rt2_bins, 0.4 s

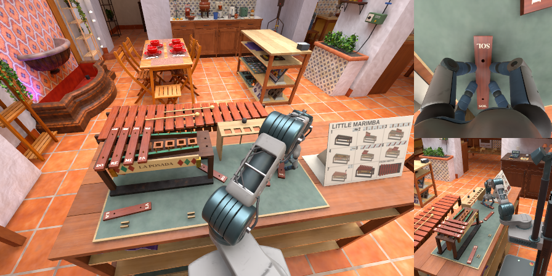R 519 -303 29, 0 0 -100, 93 38 0, 44, tips 0 -31 157, 32 0 157, 0 31 157, -32 0 157. Base. Head -8 43. Camera 22 152 723, 73 -10 -68, -14 -99 0

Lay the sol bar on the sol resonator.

0 119 136 149 128 128 128 209 128 128 128 128 128 128 128 128 128 128 128 128 128 128 128 128 128
